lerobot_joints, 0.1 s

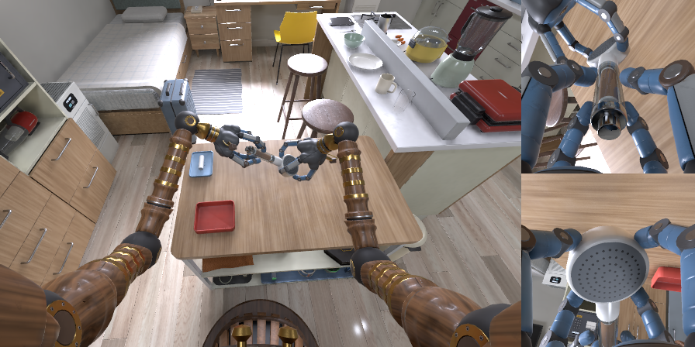R joints 21 23 -25 94 45 -98 -120, 721 -102 117, 15 58 -80, -75 59 29, 87, tips 0 -53 178, 54 -1 178, 0 53 178, -53 0 178. L joints 32 29 -41 94 71 -89 20, 710 34 204, 8 -82 -57, -99 2 -16, 45, tips 0 32 179, 33 0 178, 0 -33 179, -32 0 179. Torso joints 404. Base. Head 2 53. Camera 112 3 861, 60 2 -80, 3 -100 0
{"right_j1.pos": 21.0, "right_j2.pos": 23.4, "right_j3.pos": -24.5, "right_j4.pos": 94.3, "right_j5.pos": 44.9, "right_j6.pos": -98.3, "right_j7.pos": -120.2, "right_grip.pos": 45, "right_thumb_x.pos": 0.0, "right_thumb_y.pos": -53.5, "right_thumb_z.pos": 177.7, "right_index_x.pos": 53.7, "right_index_y.pos": -0.5, "right_index_z.pos": 177.7, "right_middle_x.pos": 0.0, "right_middle_y.pos": 53.1, "right_middle_z.pos": 177.8, "right_ring_x.pos": -52.9, "right_ring_y.pos": -0.4, "right_ring_z.pos": 177.8, "left_j1.pos": 31.9, "left_j2.pos": 29.2, "left_j3.pos": -41.1, "left_j4.pos": 94.1, "left_j5.pos": 71.1, "left_j6.pos": -89.5, "left_j7.pos": 20.3, "left_grip.pos": 23, "left_thumb_x.pos": 0.0, "left_thumb_y.pos": 32.2, "left_thumb_z.pos": 178.8, "left_index_x.pos": 32.9, "left_index_y.pos": -0.2, "left_index_z.pos": 178.5, "left_middle_x.pos": 0.4, "left_middle_y.pos": -32.7, "left_middle_z.pos": 178.5, "left_ring_x.pos": -32.4, "left_ring_y.pos": -0.5, "left_ring_z.pos": 178.6, "t1.pos": 404.4, "forward.pos": 0.0, "left.pos": 0.0, "turn_left.pos": 0.0, "pan.pos": 1.7, "tilt.pos": 52.6}

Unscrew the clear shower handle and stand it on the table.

{"right_j1.pos": 21.0, "right_j2.pos": 23.4, "right_j3.pos": -24.5, "right_j4.pos": 94.3, "right_j5.pos": 45.1, "right_j6.pos": -98.3, "right_j7.pos": -120.3, "right_grip.pos": 37, "right_thumb_x.pos": 0.0, "right_thumb_y.pos": -27.6, "right_thumb_z.pos": 168.2, "right_index_x.pos": 15.5, "right_index_y.pos": 0.7, "right_index_z.pos": 162.7, "right_middle_x.pos": 1.5, "right_middle_y.pos": 15.1, "right_middle_z.pos": 161.9, "right_ring_x.pos": -15.2, "right_ring_y.pos": -0.4, "right_ring_z.pos": 161.9, "left_j1.pos": 32.9, "left_j2.pos": 29.6, "left_j3.pos": -42.6, "left_j4.pos": 94.2, "left_j5.pos": 71.4, "left_j6.pos": -88.9, "left_j7.pos": -3.0, "left_grip.pos": 24, "left_thumb_x.pos": 0.0, "left_thumb_y.pos": 31.8, "left_thumb_z.pos": 178.5, "left_index_x.pos": 33.0, "left_index_y.pos": -0.2, "left_index_z.pos": 178.5, "left_middle_x.pos": 0.4, "left_middle_y.pos": -32.6, "left_middle_z.pos": 178.6, "left_ring_x.pos": -32.6, "left_ring_y.pos": -0.5, "left_ring_z.pos": 178.6, "t1.pos": 404.4, "forward.pos": 0.1, "left.pos": 0.0, "turn_left.pos": 0.0, "pan.pos": 1.8, "tilt.pos": 52.5}
